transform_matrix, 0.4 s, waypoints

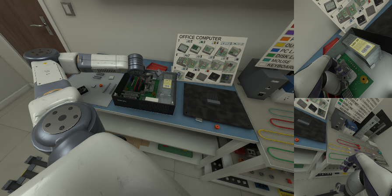R 421 -269 187, 0 0 -100, 100 0 0, 37, tips 15 20 124, 24 73 125, 6 73 125, -10 40 66, -22 39 60. L 466 407 64, 0 -1 -100, -94 -35 0, 5, tips 14 -33 124, 16 -61 125, 6 -45 63, -10 -43 56, -22 -42 50. Base. Head 45 48. Camera 105 56 508, 47 48 -74, 71 -70 0
right matrix: 0.000 1.000 -0.003 0.421 1.000 0.000 -0.002 -0.269 -0.002 -0.003 -1.000 0.187; gripper: 0.037; thumb: 0.015 0.020 0.124; index: 0.024 0.073 0.125; middle: 0.006 0.073 0.125; ring: -0.010 0.040 0.066; little: -0.022 0.039 0.060
left matrix: 0.352 -0.936 0.003 0.466 -0.936 -0.352 -0.013 0.407 0.013 0.002 -1.000 0.064; gripper: 0.005; thumb: 0.014 -0.033 0.124; index: 0.016 -0.061 0.125; middle: 0.006 -0.045 0.063; ring: -0.010 -0.043 0.056; little: -0.022 -0.042 0.050
base: 0.000 0.000 0.000
head: 0.789 0.837

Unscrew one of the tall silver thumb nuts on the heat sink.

right matrix: -0.011 1.000 0.001 0.421 1.000 0.011 -0.004 -0.270 -0.004 0.001 -1.000 0.186; ring: -0.010 0.040 0.065; little: -0.021 0.039 0.059
left matrix: 0.975 -0.223 0.001 0.466 -0.223 -0.975 -0.007 0.405 0.002 0.007 -1.000 0.065; gripper: 0.000; thumb: 0.019 -0.048 0.120; index: 0.017 -0.048 0.121; ring: -0.010 -0.044 0.056; little: -0.021 -0.041 0.051
head: 0.787 0.837
